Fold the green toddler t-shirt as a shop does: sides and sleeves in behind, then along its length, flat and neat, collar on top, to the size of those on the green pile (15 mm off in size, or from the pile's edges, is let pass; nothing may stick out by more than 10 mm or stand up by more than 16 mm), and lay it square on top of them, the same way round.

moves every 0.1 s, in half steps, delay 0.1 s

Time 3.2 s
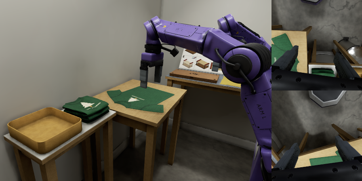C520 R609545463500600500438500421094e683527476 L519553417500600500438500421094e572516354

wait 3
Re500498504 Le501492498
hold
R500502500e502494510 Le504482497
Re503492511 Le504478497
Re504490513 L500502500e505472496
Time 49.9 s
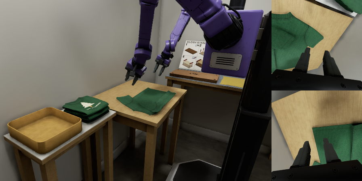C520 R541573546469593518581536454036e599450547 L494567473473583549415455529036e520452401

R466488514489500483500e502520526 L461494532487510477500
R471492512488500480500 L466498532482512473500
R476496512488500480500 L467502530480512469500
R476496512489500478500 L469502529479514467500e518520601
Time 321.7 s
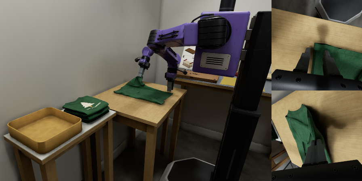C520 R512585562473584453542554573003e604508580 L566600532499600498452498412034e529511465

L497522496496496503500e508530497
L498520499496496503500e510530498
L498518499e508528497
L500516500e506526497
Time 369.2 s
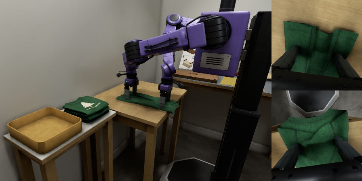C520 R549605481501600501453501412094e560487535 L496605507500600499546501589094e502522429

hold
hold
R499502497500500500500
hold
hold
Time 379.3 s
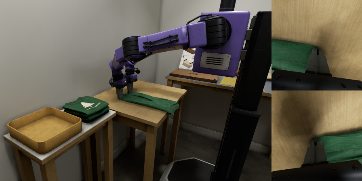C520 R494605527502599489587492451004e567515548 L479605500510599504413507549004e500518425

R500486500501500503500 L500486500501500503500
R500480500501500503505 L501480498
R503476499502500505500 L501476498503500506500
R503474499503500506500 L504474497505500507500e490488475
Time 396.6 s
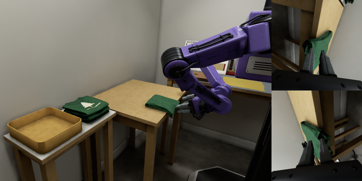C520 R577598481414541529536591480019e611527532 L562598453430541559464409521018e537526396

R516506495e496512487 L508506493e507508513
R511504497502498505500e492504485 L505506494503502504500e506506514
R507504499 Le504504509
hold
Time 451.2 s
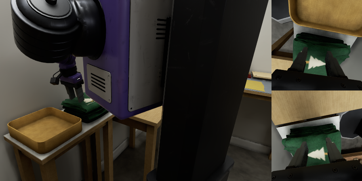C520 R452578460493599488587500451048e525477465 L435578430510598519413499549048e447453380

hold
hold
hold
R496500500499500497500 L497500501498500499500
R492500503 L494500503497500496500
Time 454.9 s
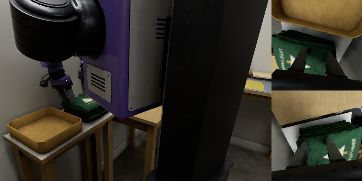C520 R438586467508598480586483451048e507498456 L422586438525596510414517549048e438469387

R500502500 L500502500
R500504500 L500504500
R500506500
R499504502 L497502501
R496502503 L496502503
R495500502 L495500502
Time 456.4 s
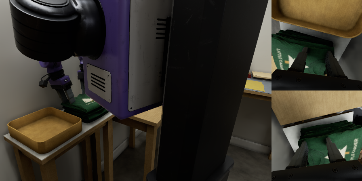C520 R437587467508598480586483451048e506499455 L421586439525596510414517549048e438470388

R512494495 L513494493
R512500495 L512500495
R509506496 L509504496
R506508497 L505508498
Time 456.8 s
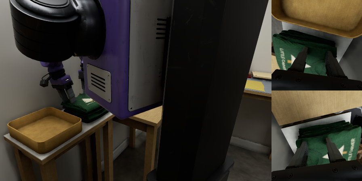C520 R439586466508598480586483451048e507497456 L423586438525596510414517549048e438468387

R503508499 L504510497
R501506498 L501508498e492504498
R501506498 L501506498
hold
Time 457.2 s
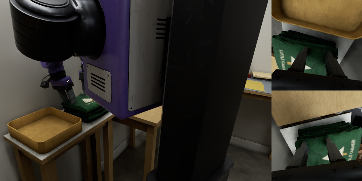C520 R439587466508598480586483451048e508497456 L423587438525596510414517549048e438469387

hold
R500502500
hold
hold
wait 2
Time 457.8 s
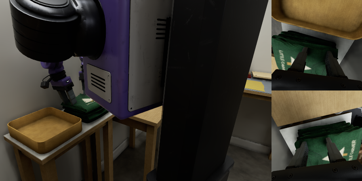C520 R439587466508598480586483451048e508498456 L423587438525596510414517549048e438469387

R500502500
L499502502
R499502502
R497500501 L496502503
R495500502 L496500503
R495500502 L495500502
R494500503 L494500503
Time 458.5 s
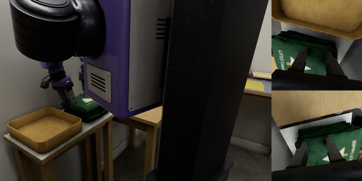C520 R439588466508598480586483451048e507498456 L423588438525596510414517549048e437469387

hold
hold
hold
hold
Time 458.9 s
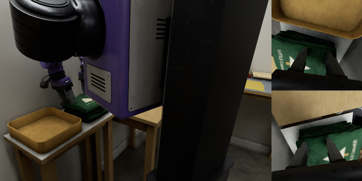C520 R438588467508598480586483451048e507499455 L422587438525596510414517549048e437470387

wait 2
R500502500 L500502500
R500504500 L500504500
hold
R497504501 L497504501
R496502503 L496502503
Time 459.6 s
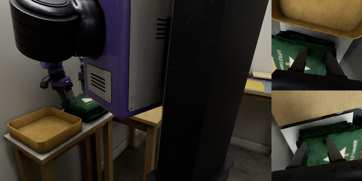C520 R438588467508598480586483451048e507499455 L422588438525596510414517549047e437470387

R495502502 L495502502
R495502502 L494502503
R495502502
hold
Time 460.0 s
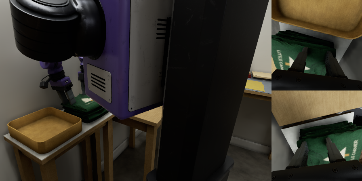C520 R438588467508598480586483451048e506500455 L422588439525596510414517549047e437471388

hold
hold
R499500502
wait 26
R497502501 L497502501
L496502503
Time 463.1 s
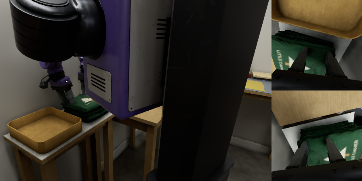C520 R437588467508598480586483451048e506500454 L421588439525596510414517549047e437471388

R495502502 L494502503
R494500503 L494502503
hold
L496502503
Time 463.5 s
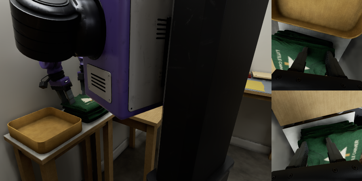C520 R437588468508598480586483451048e505501454 L421588439524596510414517549047e437471388

R497502501
R497500501 L499500502
R497498501 L500496500
R500492500 L500492500
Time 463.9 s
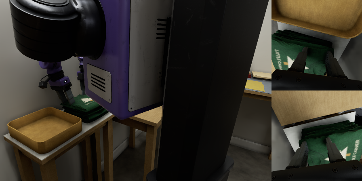C520 R436588468508598480586483451048e505502453 L420588439525596510414517549047e437471388

R500486500 L500484500
R500478500 L500478500
R500468500 L500468500
R500460500 L500460500
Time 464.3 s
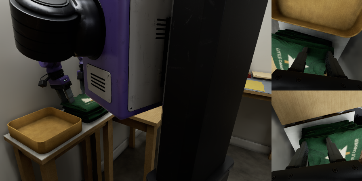C520 R436586468508598480586483451048e505500454 L420586439525596510414517549048e437470387

R502454501 L500454500e507468486
R502452501 L500452500
R500464500 L500464500
R500478500 L500478500
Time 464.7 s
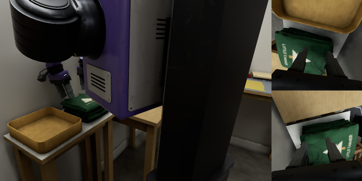C520 R436580468508598480586483451048e506496455 L420580439524596510414517549048e439466386

hold
hold
hold
R504492500500500500540 L504492497500500500540
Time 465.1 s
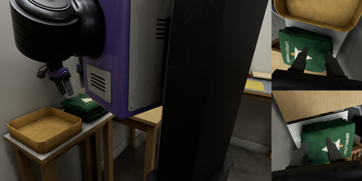C520 R436577468508598480586483451048e507494455 L420577440525596510414517549048e439464385

R508482497501500503540 L505484494501500503540
R515470497502500505540e528464524 L512472490503500504526
R522460496501500507511 L518460487503500506500
R530450493503500508500 L525452482505500507500
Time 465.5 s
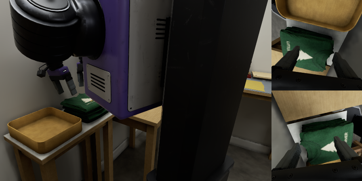C520 R437575468507598480586484451091e509491457 L421575439524597510414516549089e441462384

R538446492502500510500 L530446477504500509500e539442468
R545446487502500510500 L536448474504500509500e535440462
R550448485503500508500 L541450472503500508500e535442459
R553452480501500507500 L547452470503500506500e534444457
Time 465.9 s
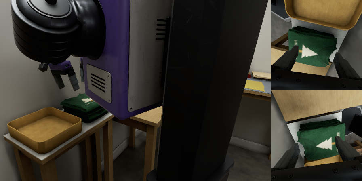C520 R442567467502598481587489451094e517481461 L425567436519597513414511549094e446453379

R557456477501500507500 L552456468503500506500e538448457
R559458477501500507500 L555458468503500506500e544452458
R563460474501500507500 L558462467502500505500
R563462474502500505500 L558464467502500505500
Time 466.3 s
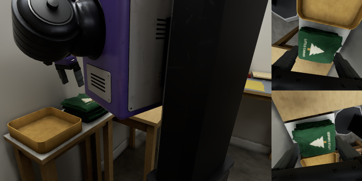C520 R451560464497598483587493451094e528471464 L433560431516598515413506549094e452445373

R564466472502500505500 L559466468502500505500
R565470475502500505500 L560470466502500505500
R565472475 L559472465503500504500e548470455
R561476478501500503500 L556476466503500504500e543474457
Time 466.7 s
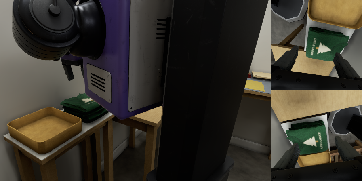C520 R461555459494598484587497451094e539464465 L442554426512598517413503549094e461439366

R556478479501500503500 L550480469e537478458
R545484483 L540484475501500503500e533484467
R534488486 L530490482
R522494491 L519494490
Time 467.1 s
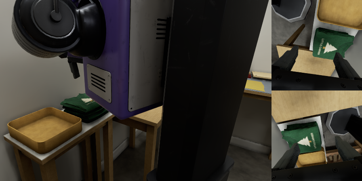C520 R470551456492598485587500451094e549459464 L450551421510598518413500549094e467435359

R511498497500500500500
hold
R500500500
hold
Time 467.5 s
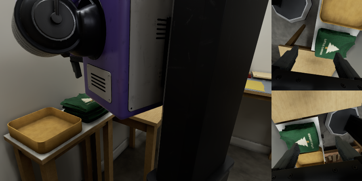C520 R472550455492598485587500451094e552458464 L452550419510598518413500549094e469434358

hold
hold
hold
hold
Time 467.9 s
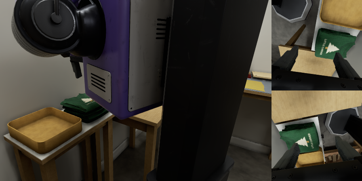C520 R472550455492598485587500451094e552458464 L452550419510598518413500549094e469434358

hold
hold
hold
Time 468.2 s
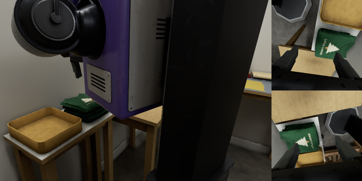C520 R472550455492598485587500451094e552458464 L452550419510598518413500549094e469434358

hold
hold
hold
hold
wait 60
done
